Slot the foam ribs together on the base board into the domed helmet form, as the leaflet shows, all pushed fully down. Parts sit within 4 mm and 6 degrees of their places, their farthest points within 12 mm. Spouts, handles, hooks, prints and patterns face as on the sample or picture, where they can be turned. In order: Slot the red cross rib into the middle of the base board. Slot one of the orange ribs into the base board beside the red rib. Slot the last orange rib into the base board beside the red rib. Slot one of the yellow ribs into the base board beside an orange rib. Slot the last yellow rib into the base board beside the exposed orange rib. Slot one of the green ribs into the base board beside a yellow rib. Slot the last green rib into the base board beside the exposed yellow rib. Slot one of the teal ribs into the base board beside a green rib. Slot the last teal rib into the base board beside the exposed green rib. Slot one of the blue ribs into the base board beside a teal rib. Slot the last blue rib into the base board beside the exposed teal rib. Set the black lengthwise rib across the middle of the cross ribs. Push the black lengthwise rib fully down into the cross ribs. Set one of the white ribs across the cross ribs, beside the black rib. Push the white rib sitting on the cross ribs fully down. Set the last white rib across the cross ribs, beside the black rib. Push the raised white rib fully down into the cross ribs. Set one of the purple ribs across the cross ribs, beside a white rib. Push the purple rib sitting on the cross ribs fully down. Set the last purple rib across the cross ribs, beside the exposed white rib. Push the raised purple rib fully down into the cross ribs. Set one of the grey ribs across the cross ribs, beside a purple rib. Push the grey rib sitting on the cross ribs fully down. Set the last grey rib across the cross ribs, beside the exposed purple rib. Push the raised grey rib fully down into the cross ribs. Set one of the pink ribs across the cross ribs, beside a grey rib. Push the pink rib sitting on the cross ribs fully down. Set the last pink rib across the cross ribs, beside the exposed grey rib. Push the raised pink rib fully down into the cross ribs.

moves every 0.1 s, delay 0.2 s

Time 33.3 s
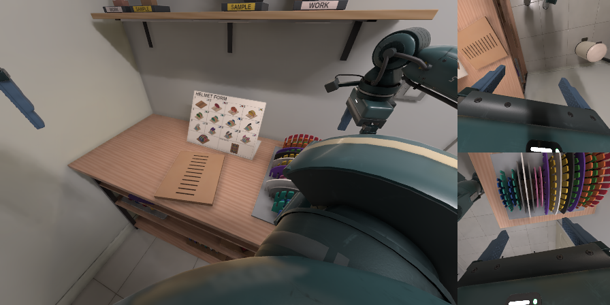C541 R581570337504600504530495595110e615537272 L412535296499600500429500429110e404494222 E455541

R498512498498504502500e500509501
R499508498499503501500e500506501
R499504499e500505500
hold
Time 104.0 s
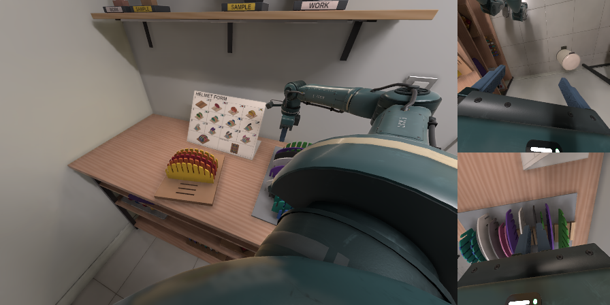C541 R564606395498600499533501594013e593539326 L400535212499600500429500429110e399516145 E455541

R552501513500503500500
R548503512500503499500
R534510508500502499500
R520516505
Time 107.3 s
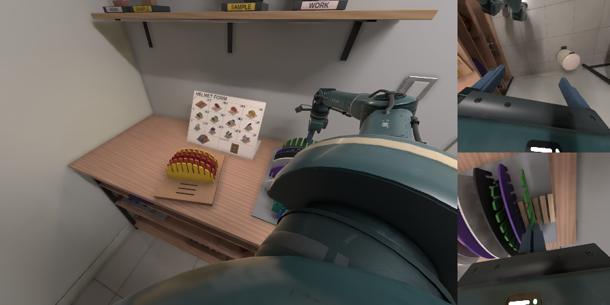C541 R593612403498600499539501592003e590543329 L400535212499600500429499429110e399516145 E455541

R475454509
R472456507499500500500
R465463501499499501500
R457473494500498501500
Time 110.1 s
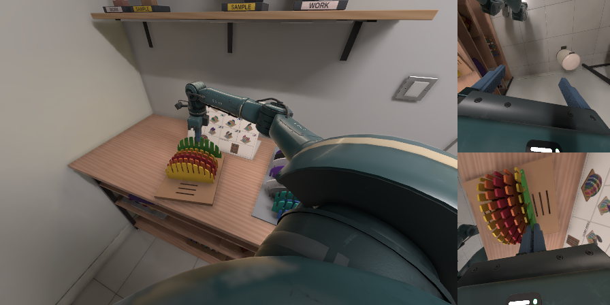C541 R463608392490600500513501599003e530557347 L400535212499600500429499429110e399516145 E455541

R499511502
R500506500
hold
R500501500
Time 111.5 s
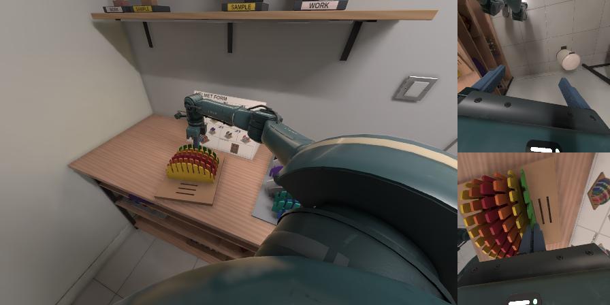C541 R461617393490599500513501599003e526560346 L400535212499600500429500429110e399516145 E455541

R495510501499500493500
R496511500500500495500
R498512500500500497500
R500510500
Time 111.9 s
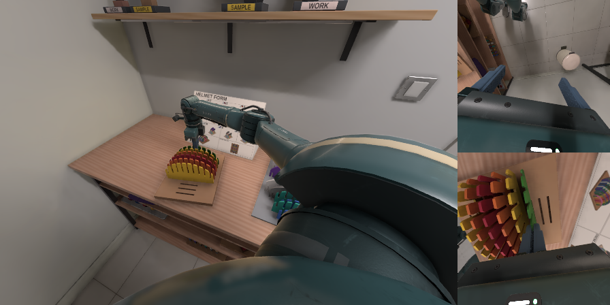C541 R459620393498600500513501599003e518560345 L400535212499600500429500429110e399516146 E455541

hold
hold
hold
R501505500
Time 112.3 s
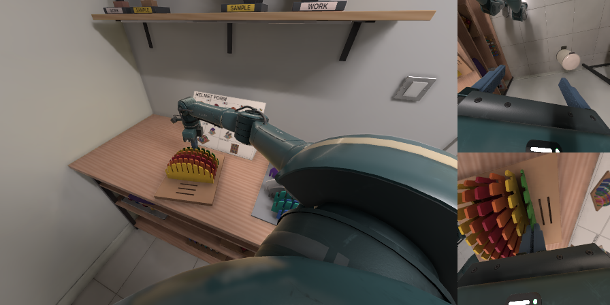C541 R459620394499600500513500599003e516560345 L400535212499600500429500429110e399516146 E455541

R501501500500500500510
R501500500
hold
hold
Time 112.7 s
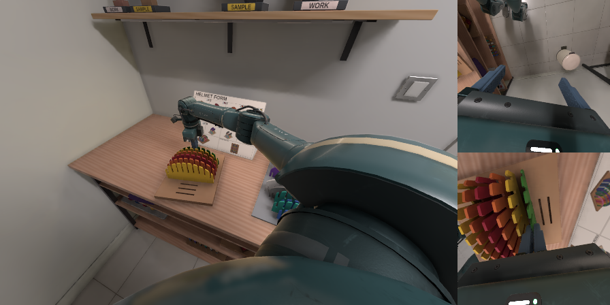C541 R459620393499600500513500599013e518560344 L400535212499600500429500429110e399516145 E455541

hold
hold
R499493500
R499484500
R499473500
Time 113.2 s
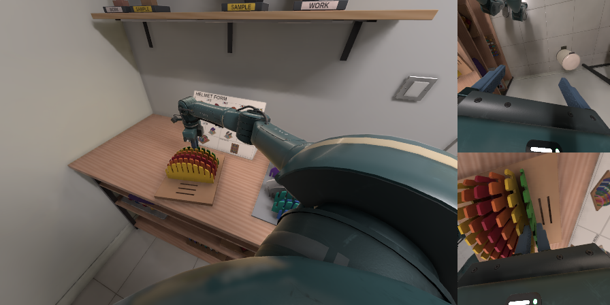C541 R459620393499600500513500599013e518560345 L400535212499600500429499429110e399516145 E455541

R500468500
R500473501
R500483500
R500492500
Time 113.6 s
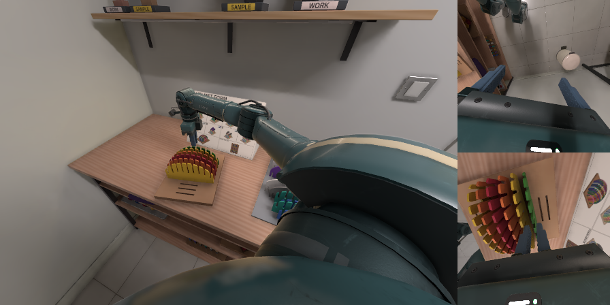C541 R459608393499600500513500599013e519555346 L400535212499600500429499429110e399516145 E455541

hold
hold
hold
B501502498
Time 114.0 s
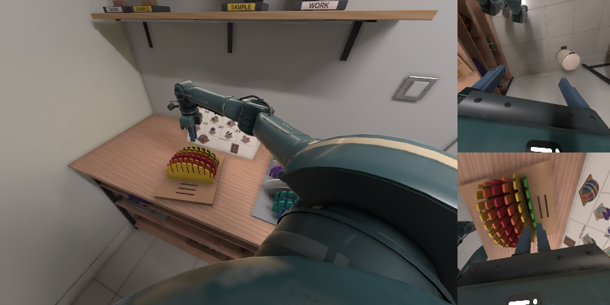C541 R459605393499600500513500599013e519554346 L400535212499600500429499429110e399516145 E455541

B506506491
B513513480
B519520470
B524525462
B529529455
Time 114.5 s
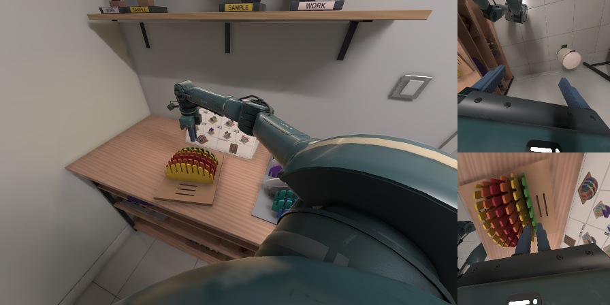C541 R459605393499600500513500599013e518554346 L400535212499600500429499429110e396516147 E455541

B532532451
B534533449
B533532450
B532531452
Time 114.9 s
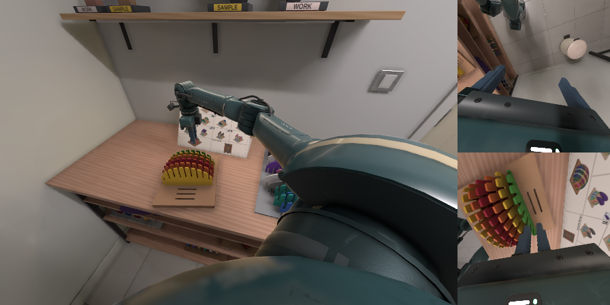C541 R459605393499600500513500599013e519554346 L400535212499600500429499429110e399516145 E455541

B528528456
B524524463
B518518472
B511512482
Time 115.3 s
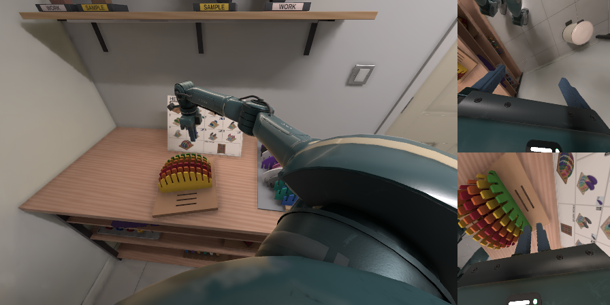C541 R459606393499600500513500599013e519554346 L400535212499600500429500429110e397516147 E455541

B505505492
hold
hold
hold
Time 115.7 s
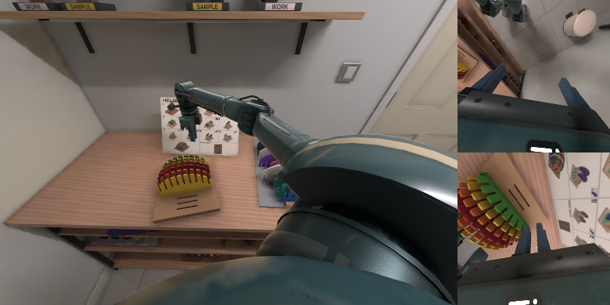C541 R459605393499600500513500599013e519554346 L400535212499600500429500429110e400516145 E455541

hold
hold
hold
R507500501
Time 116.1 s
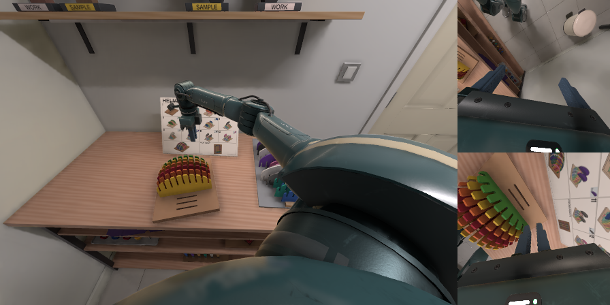C541 R459605393499600500513500599013e519554346 L400535212499600500429499429110e399516145 E455541

R516500503
R531500506500499500500
R543500508
R551500509500499500500
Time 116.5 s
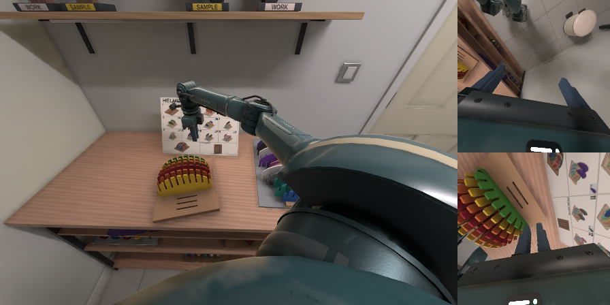C541 R464605394499600500513500599013e526554347 L400535212499600500429500429110e399516145 E455541

R555499509
R556499509499499499500
R555499510499498499500
R554500510
